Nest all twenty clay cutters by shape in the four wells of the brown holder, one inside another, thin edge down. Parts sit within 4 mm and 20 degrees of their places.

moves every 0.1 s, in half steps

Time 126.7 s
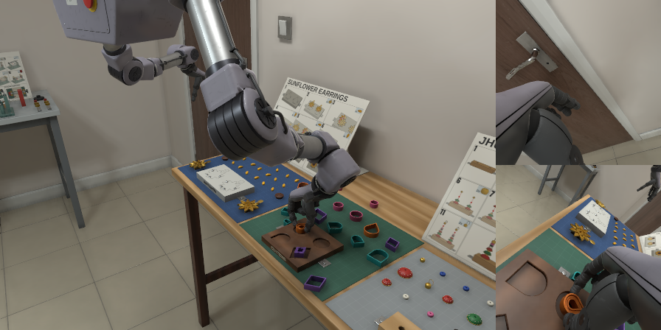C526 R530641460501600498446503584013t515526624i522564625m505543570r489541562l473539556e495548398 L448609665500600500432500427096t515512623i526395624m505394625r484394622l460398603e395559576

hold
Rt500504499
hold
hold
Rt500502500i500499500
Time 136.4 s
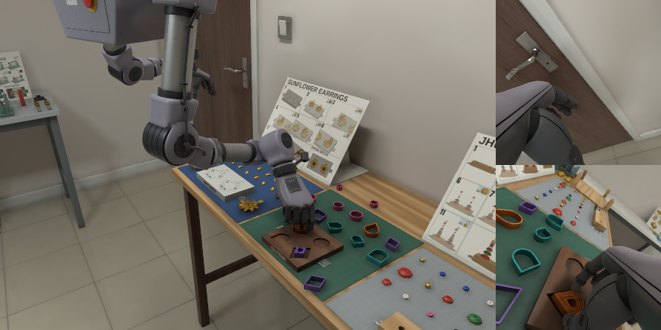C526 R529641459501600499539499408016t515525624i522570625m505543569r489541562l473538556e456569437 L448609665500600500432500427096t515512623i526395624m505394625r484394622l460398603e395559576

Rt500503500r500500499
Rt500501500i500499500
Rt500499500i500501500r500500501
Rr500500501
Rt500499500i500501500
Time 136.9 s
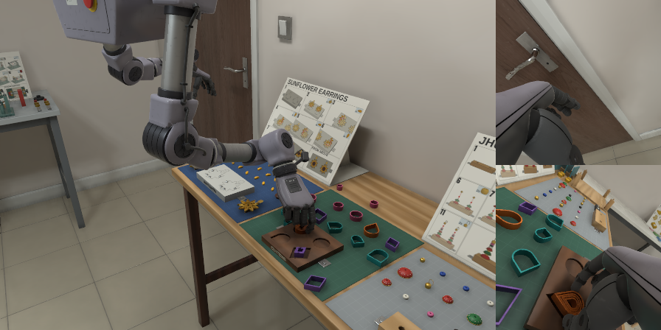C526 R530641459501600499539499408018t515524624i523571625m505543569r489541563l473538556e456569437 L448609665500600500432500427096t515512623i526395624m505394625r484394622l460398603e395559576

Rt500498500i500501500
Rt500496500i500503500
hold
Rt500496500i500501500
Rt500497500i500499500
R499498502t500497500
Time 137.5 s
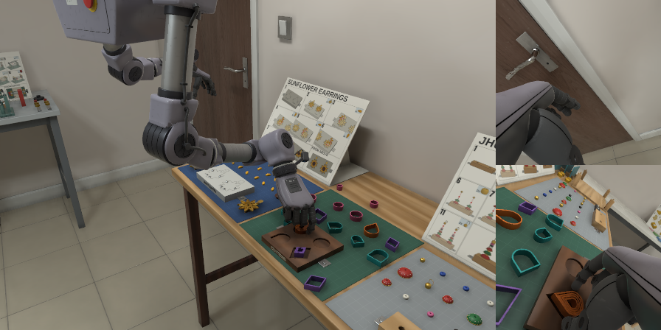C526 R529641459501600499539498408022t515521624i523573626m505543569r489541563l473538556e456569437 L448609665500600500432500427096t515512623i526395624m505394625r484394622l460398603e395559576

R499486502
R503474500500498500500t500497500i500501500m500500502r500500501l500500501
R515470497500496500500t500497500i500504500m500500503r500499502l500500502
R533472498500492500500m500500504r500499503l500500503
R567474498502484501500
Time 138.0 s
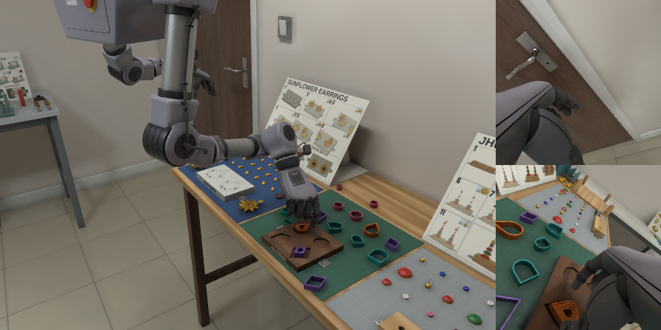C526 R533635459501600499542499409027t515517624i523576626m505543572r489540565l473538558e457569435 L448609665500600500432500427096t515512623i526395624m505394625r484394622l460398603e395559576

R599478496502476501500m500500502
R619488494500472500500
R618502495500472500500
R618514495500470500500
R613518494500472500500
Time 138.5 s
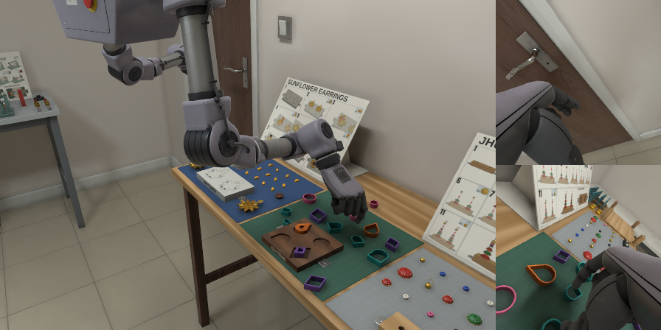C526 R562634458500600500563500422028t515517624i523576626m505543574r489540566l473538559e481569430 L448609665500600500432500427096t515512623i526395624m505394625r484394622l460398603e395559576

R588516494500478500500
R557514497501486498500
R527510499
R506502499500498500500
hold
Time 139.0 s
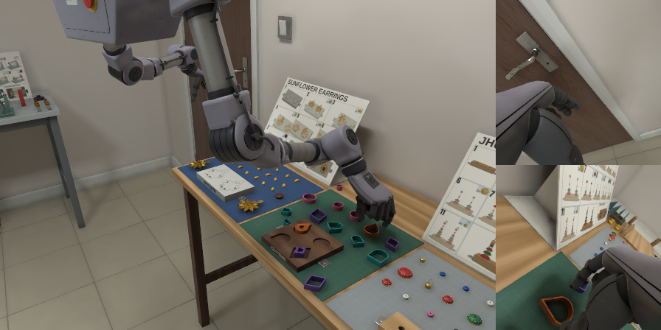C526 R576637457500600500572500430028t515517624i523576626m505543574r489540566l473538559e491568431 L448609665500600500432500427096t515512623i526395624m505394625r484394622l460398603e395559576

hold
R500502500
hold
R499508502
R499522502
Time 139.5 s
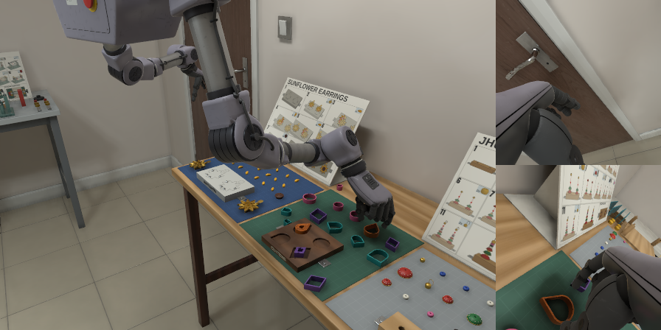C526 R576638457500600500572500430028t515517624i523576626m505543574r489540566l473538559e491568432 L448609665500600500432500427096t515512623i526395624m505394625r484394622l460398603e395559576

R502530501
R502528501
R500520500
R498514499
R500506500501500498500t500504500i499497500
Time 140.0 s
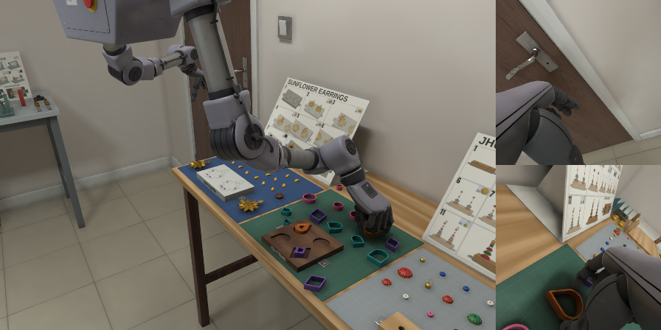C526 R576644457500600500572500430028t515517624i523576626m505543574r489540566l473538559e491568435 L448609665500600500432500427096t515512623i526395624m505394625r484394622l460398603e395559576

Rt500505500i499495500
Rt500505500
Rt500504500i499495500
Rt501500500i500499500
Rt501503499i500496499m500500499r500500499l500500499
R500492500i500497499m500500497r500500498l500500498
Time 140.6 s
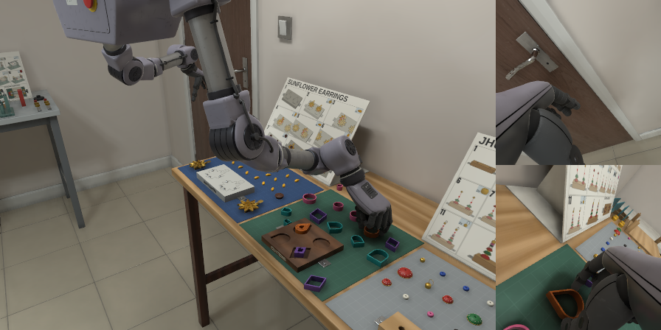C526 R576644457500600500572500430022t515520624i523572626m505543574r489540566l473538559e491568435 L448609665500600500432500427096t515512623i526395624m505394625r484394622l460398603e395559576

R500476500t500505499i500496499r500500497
R492464501500502500500m500500497l500500498
R479462501500504500500t500504500r500501498
R450466501500512500500m500500498
R416472501499520502500l500501499
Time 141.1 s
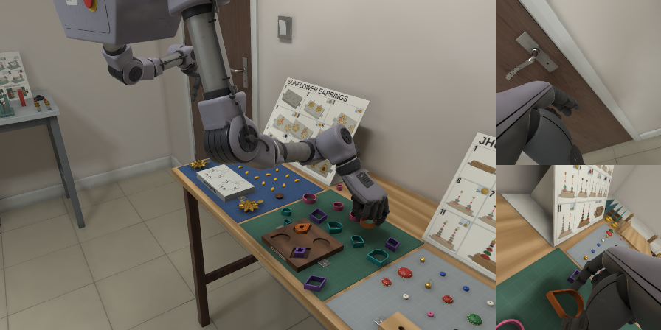C526 R573636457501600500570500429022t515521624i523572625m505543570r489541562l473538557e487568430 L448609665500600500432500427096t515512623i526395624m505394625r484394622l460398603e395559576

R391480504500524503500
R380490505502526501500
R381498503500528500500
R377500505499530502500
R397502506499524502500
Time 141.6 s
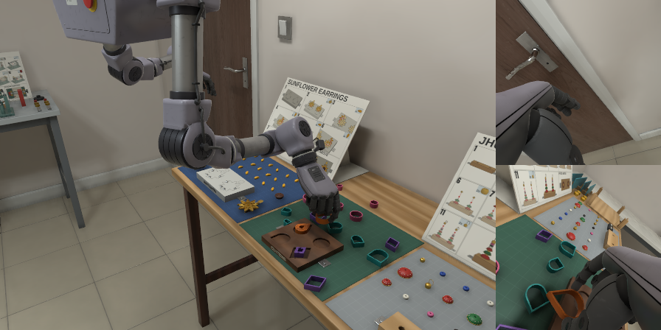C526 R540632458500600500549500413021t515521624i523572625m505543569r489541562l473539556e463569431 L448609665500600500432500427096t515512623i526395624m505394625r484394622l460398603e395559576

R428504503500516500500
R458502501500510500500
R482502500
hold
hold
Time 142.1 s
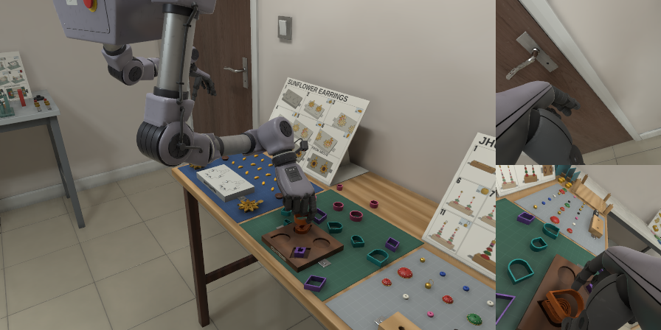C526 R529633458500600500541500409021t515521624i523572625m505543569r489541562l473539556e454568434 L448609665500600500432500427096t515512623i526395624m505394625r484394622l460398603e395559576

hold
R500510497
R500520497501500498500
R500522497
R500518500501502498500
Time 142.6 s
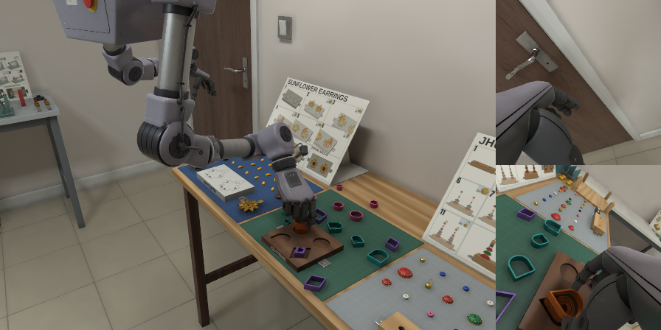C526 R529637458501600501541500409021t515521624i523572625m505543569r489541562l473539556e454568434 L448609665500600500432500427096t515512623i526395624m505394625r484394622l460398603e395559576

R500514500
R500512500
R499510502
R500508503500498500500
R500504503
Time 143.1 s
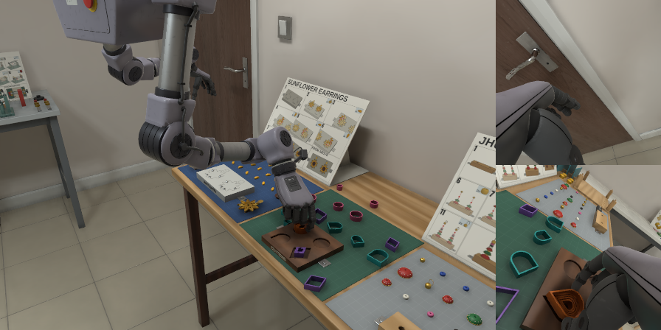C526 R529639458501600501541500409021t515521624i523572625m505543569r489541562l473539556e455568435 L448609665500600500432500427096t515512623i526395624m505394625r484394622l460398603e395559576

R500504500
R500508500
R500510500
R500506500
hold
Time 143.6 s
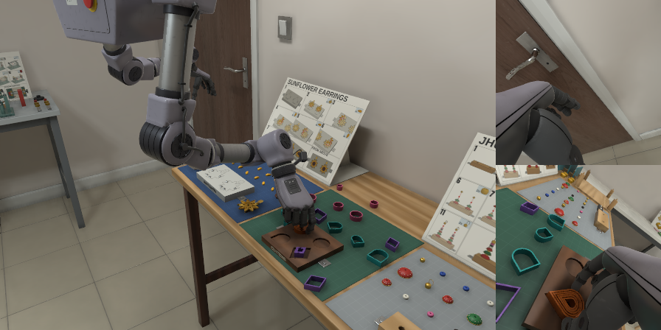C526 R529641458501600501541500409022t515521624i523572625m505543569r489541562l473539556e455568435 L448609665500600500432500427096t515512623i526395624m505394625r484394622l460398603e395559576

hold
Rt501503500i500497500
Rt500501500i500499500
Rt500499500i500501500
hold
Rt500499500i500501500
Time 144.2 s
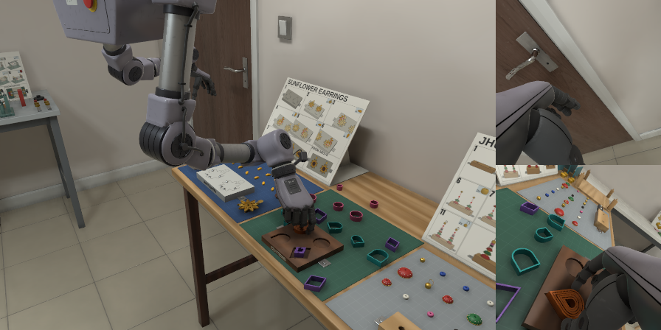C526 R529641458501600501541500409023t515520625i523573625m505543569r489541562l473539556e455568435 L448609665500600500432500427096t515512623i526395624m505394625r484394622l460398603e395559576

Rt500499500i500501500
Rt500498500i500502500
Rt500497500m500500501
Rt500498500i500502500m500500503r500499502l500499502
Rm500500504r500499503l500499503
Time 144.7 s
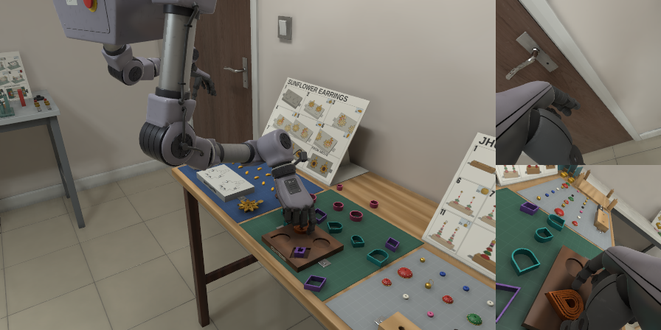C526 R529641458501600501541500409027t514517625i523575626m505543570r489541562l473538556e455568435 L448609665500600500432500427096t515512623i526395624m505394625r484394622l460398603e395559576

R500498500r500499503
R500488500m500500502r500500502l500500502
R500476503t501503500i500498500m500500502
R508470512500496500500t501506500i500495500m500500501r500500501
R518470528500488500500
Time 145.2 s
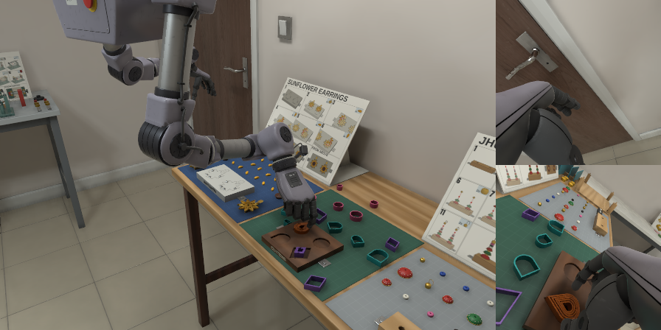C526 R530636460501600501544500410022t515520625i523572626m505543574r489540566l473538559e454568435 L448609665500600500432500427096t515512623i526395624m505394625r484394622l460398603e395559576

R538474554500474500500t500505500i500495500
R553480577500464500500t500504500i500495500
R562488592499458502500t499500500i500499500
R565496597499454502500t500504499i500497499m500500499r500500499l500500499
R567502599500454500500t500501500i500499500m500501500r500500501l500500501
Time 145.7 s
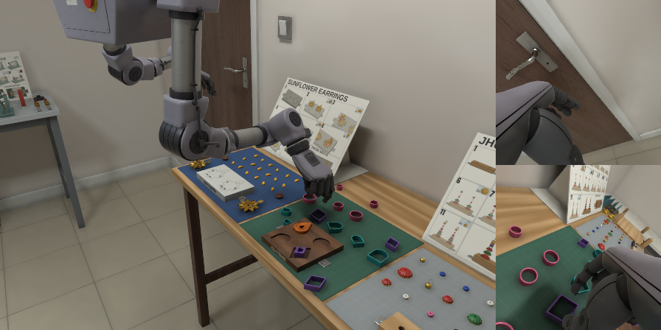C526 R544632480500600501570500428016t515524624i522568625m505543574r489540566l473538559e462572448 L448609665500600500432500427096t515512623i526395624m505394625r484394622l460398603e395559576

R566506596500454500500t500502500r500501500l500499500
R566508596501454498500t500502500i500498500m500500499r500500499l500500499
R567512599501454498500t500501500i500499500m500499500r500500499l500499500
R565518597500454500500t500503499i500497499l500501500
R563520593500456500500t500499500i500501500m500500501r500500501l500500501
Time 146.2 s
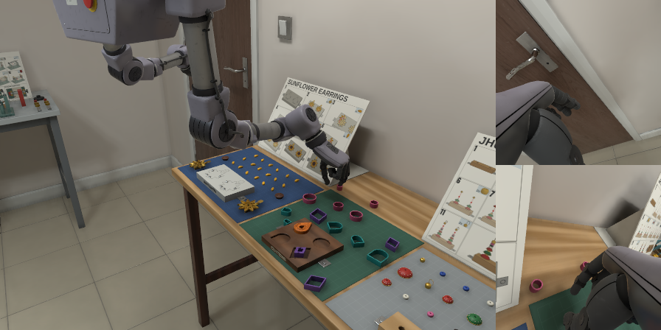C526 R563636509499600499595500468011t515528624i522565625m505543574r489540565l473538559e476572464 L448609665500600500432500427096t515512623i526395624m505394625r484394622l460398603e395559576

R548516571501466498500t500499500i500501500
R531510544501478498500
R515508520503488500500
hold
R500500500500500500500
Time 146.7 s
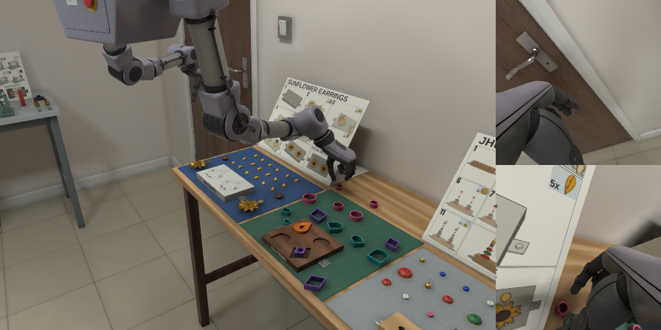C526 R569638517500600500598500482013t515526624i522566625m505543574r489540566l473537560e484570471 L448609665500600500432500427096t515512623i526395624m505394625r484394622l460398603e395559576

hold
hold
R500516500
R500530500
R500532500
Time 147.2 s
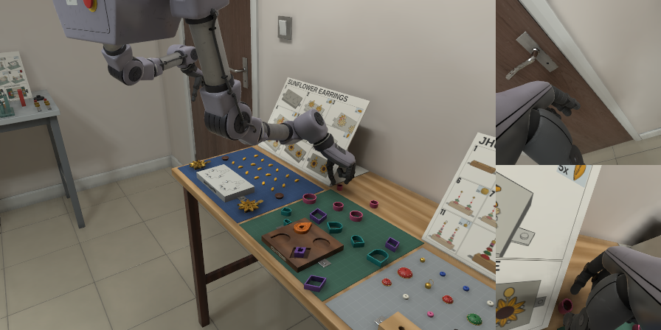C526 R569641517500600500598500482013t515526624i522566625m505543574r489540566l473537560e485570472 L448609665500600500432500427096t515512623i526395624m505394625r484394622l460398603e395559576

R500524500
R500516500
R500508500
R500504500
hold
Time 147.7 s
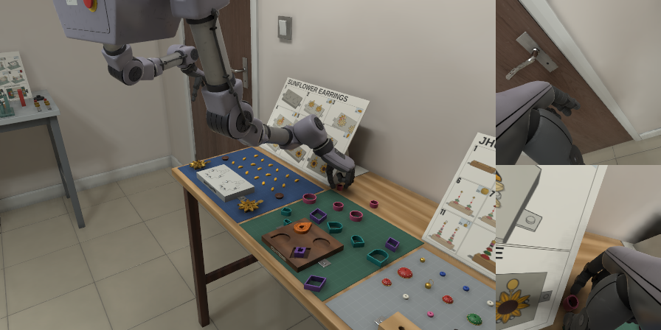C526 R569645517500600500598500482013t515526624i522566625m505543574r489540566l473537560e486569472 L448609665500600500432500427096t515512623i526395624m505394625r484394622l460398603e395559576

hold
Rt500501500
Rt500504500i500497500
hold
Rt500504500i500497500
Rt500503500i500497500
Rt500503500i500497500
Rt500503500i500497500
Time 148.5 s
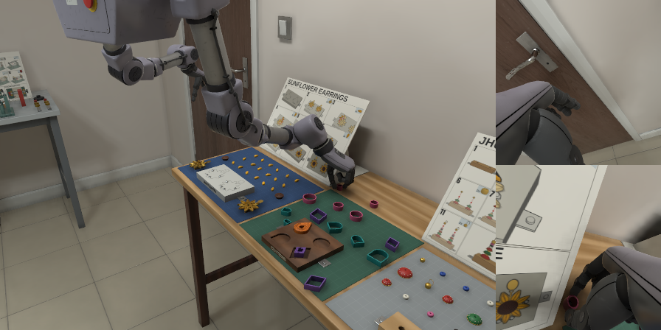C526 R569645517500600500598500482007t515531624i522563625m505543574r489540566l473537560e486569472 L448609665500600500432500427096t515512623i526395624m505394625r484394622l460398603e395559576

Rt500500499i500499500
R500498500t500502499i500498499m500500498r500500498l500500499
R500484500m500500497r500500497l500500498
R498470499t501504500i500497499m500500497l500500497
R495462488m500500497r500500498
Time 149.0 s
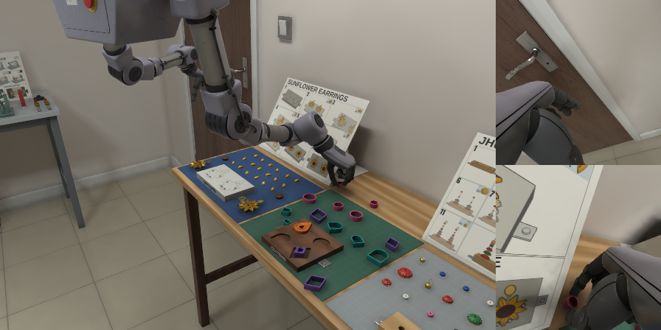C526 R569642517500600500598500482006t515532624i522562625m505544572r489540564l473538558e485570471 L448609665500600500432500427096t515512623i526395624m505394625r484394622l460398603e395559576

R490464471r500501498l500501498
R479470441
R468480417500500500500m500500499
R462488401
R460494395
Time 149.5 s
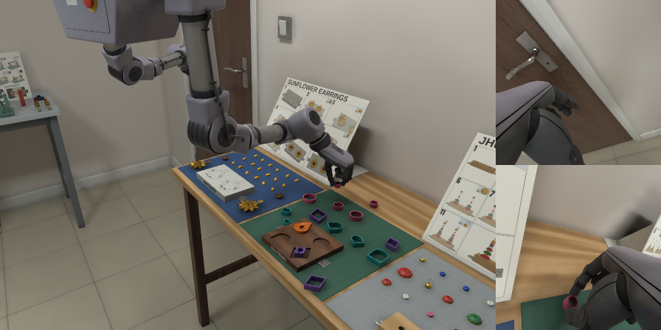C526 R562634500500600500598500482005t515532624i522562625m505544569r489541562l473538556e475572454 L448609665500600500432500427096t515512623i526395624m505394625r484394622l460398603e395559576

R461498396
R460500397
R460502397
R461502396
R461502396
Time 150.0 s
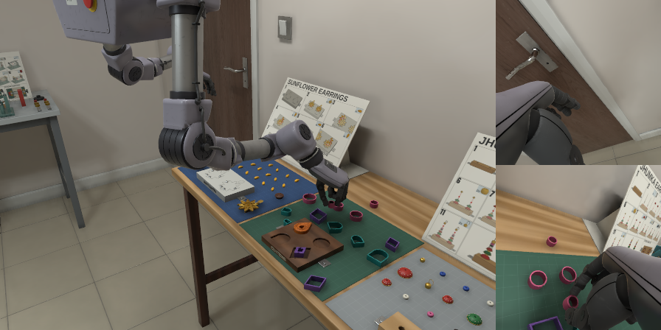C526 R553634475500600500598500482005t515532624i522562625m505544569r489541562l473538556e465568426 L448609665500600500432500427096t515512623i526395624m505394625r484394622l460398603e395559576

R460504395
R462504399
R462504401
R470504423
R479504449
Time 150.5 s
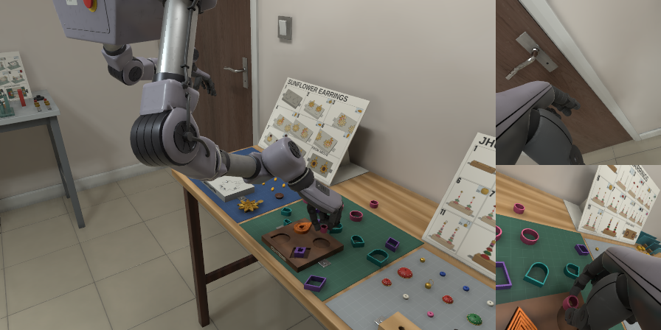C526 R542635448500600500598500481005t515532624i522562625m505544569r489541562l473538556e461554401 L448609665500600500432500427096t515512623i526395624m505394625r484394622l460398603e395559576

R492502478
hold
R500500500
hold
hold
R500502500
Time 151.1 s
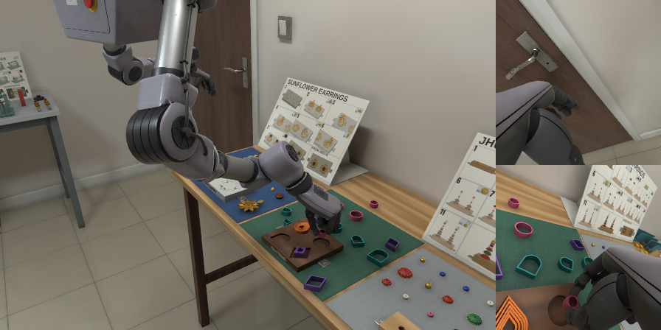C526 R541635443500600500598500481005t515532624i522562625m505544569r489541562l473538556e461551399 L448609665500600500432500427096t515512623i526395624m505394625r484394622l460398603e395559576

R500508500503500500500
R498518499
R498526499
R500526500
R500520500
